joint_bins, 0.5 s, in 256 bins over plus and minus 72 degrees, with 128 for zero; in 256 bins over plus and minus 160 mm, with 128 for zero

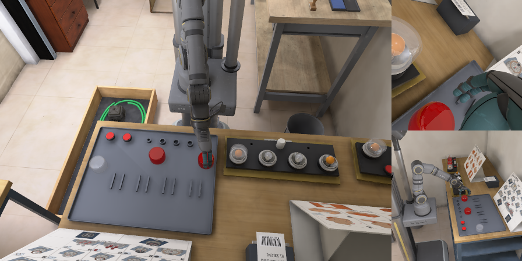R joints -18 -2 -8 131 -1 14 1, 446 83 942, 0 0 -100, 98 18 0, 69, tips 13 -1 104, 20 80 105, 5 80 105. Torso joints 514. Base. Camera 871 110 1735, -55 -8 -83, -10 99 -3

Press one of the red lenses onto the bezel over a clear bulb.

128 132 128 130 129 122 127 191 128 133 128 128 125 128 128 125 128 128 128 128 128
